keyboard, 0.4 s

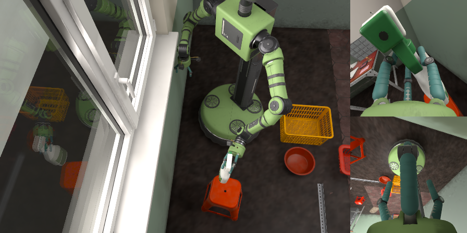R -74 1613 1150, 0 100 0, -61 0 79, 102. L 150 1514 426, -46 3 -89, -89 1 46, 46. Camera 2463, -8 89 44, 100 9 0

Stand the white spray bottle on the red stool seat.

L> d16 f51 s14 q4 x9
